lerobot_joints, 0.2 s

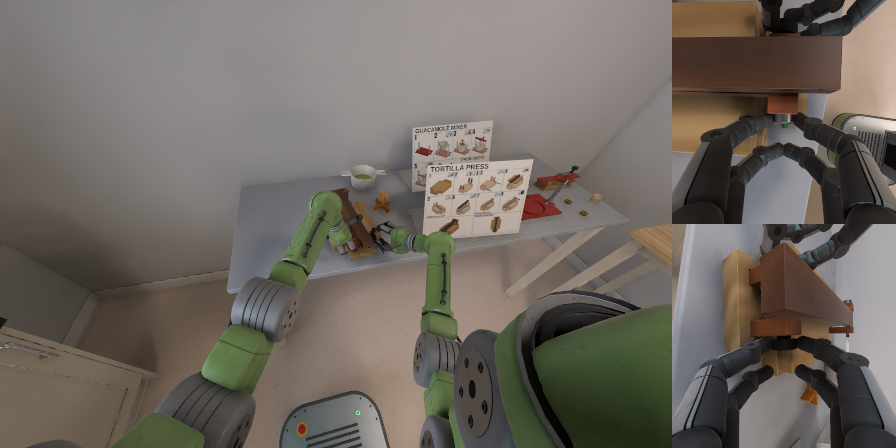R joints 30 -20 66 49 72 -80 -31, 606 -293 69, 72 40 -57, 59 7 80, 25, tips 18 -20 147, 18 21 147, -18 20 147, -18 -20 147. L joints -31 29 49 17 41 -96 66, 589 -164 69, 10 -30 -95, -99 -12 -7, 18, tips 19 16 147, 18 -18 145, -18 -6 142, -18 6 142. Torso joints 734. Base. Camera 111 -19 730, 66 -15 -74, -22 -98 0
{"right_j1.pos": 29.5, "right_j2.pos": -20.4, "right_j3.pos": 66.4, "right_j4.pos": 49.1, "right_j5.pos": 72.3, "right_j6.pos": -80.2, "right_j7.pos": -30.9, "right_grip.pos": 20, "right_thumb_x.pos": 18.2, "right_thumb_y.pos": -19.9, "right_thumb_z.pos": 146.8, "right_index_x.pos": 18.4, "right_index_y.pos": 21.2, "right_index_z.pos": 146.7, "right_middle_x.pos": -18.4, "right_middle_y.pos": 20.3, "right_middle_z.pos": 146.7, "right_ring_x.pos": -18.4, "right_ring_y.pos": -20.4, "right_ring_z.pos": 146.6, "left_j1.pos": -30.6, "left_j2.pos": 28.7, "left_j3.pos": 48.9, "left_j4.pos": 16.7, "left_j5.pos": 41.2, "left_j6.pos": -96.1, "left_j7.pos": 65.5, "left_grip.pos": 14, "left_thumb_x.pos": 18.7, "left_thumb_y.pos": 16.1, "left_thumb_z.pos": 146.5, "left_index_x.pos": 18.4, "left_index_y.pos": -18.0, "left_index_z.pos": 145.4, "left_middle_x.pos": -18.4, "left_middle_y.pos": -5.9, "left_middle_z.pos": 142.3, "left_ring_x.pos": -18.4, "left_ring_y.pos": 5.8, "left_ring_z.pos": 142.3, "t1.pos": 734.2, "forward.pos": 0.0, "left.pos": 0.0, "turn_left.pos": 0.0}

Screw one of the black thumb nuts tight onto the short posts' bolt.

{"right_j1.pos": 26.2, "right_j2.pos": -13.5, "right_j3.pos": 71.1, "right_j4.pos": 40.7, "right_j5.pos": 64.7, "right_j6.pos": -92.1, "right_j7.pos": -13.7, "right_grip.pos": 6, "right_thumb_x.pos": 18.1, "right_thumb_y.pos": -13.8, "right_thumb_z.pos": 144.8, "right_index_x.pos": 18.4, "right_index_y.pos": 12.2, "right_index_z.pos": 143.7, "right_middle_x.pos": -18.4, "right_middle_y.pos": 11.3, "right_middle_z.pos": 143.6, "right_ring_x.pos": -18.4, "right_ring_y.pos": -11.4, "right_ring_z.pos": 143.6, "left_j1.pos": -30.5, "left_j2.pos": 28.8, "left_j3.pos": 48.7, "left_j4.pos": 16.7, "left_j5.pos": 41.2, "left_j6.pos": -96.0, "left_j7.pos": 65.5, "left_grip.pos": 3, "left_thumb_x.pos": 18.7, "left_thumb_y.pos": 2.2, "left_thumb_z.pos": 140.6, "left_index_x.pos": 17.4, "left_index_y.pos": 1.0, "left_index_z.pos": 137.5, "left_middle_x.pos": -18.4, "left_middle_y.pos": 2.0, "left_middle_z.pos": 138.4, "left_ring_x.pos": -18.4, "left_ring_y.pos": -2.0, "left_ring_z.pos": 138.4, "t1.pos": 734.3, "forward.pos": 0.0, "left.pos": 0.0, "turn_left.pos": 0.0}
